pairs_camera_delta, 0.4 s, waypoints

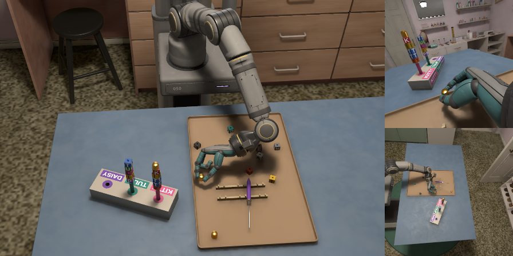R 26 132 1233, -43 90 -9, -85 -37 37, 4, tips 13 27 104, 14 50 105, 5 37 55. Base. Camera 1852, 0 -70 -71

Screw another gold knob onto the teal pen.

position x=-68 y=-41 z=-67 rotation rx=+0.0 ry=-8.6 rz=-8.7 grip=-4 thumb thumb_x=+1 thumb_y=+10 thumb_z=-3 index index_x=+1 index_y=-8 index_z=-2 middle middle_x=+0 middle_y=+1 middle_z=-3 | base forward=+0 left=+0 turn_left=+0.0
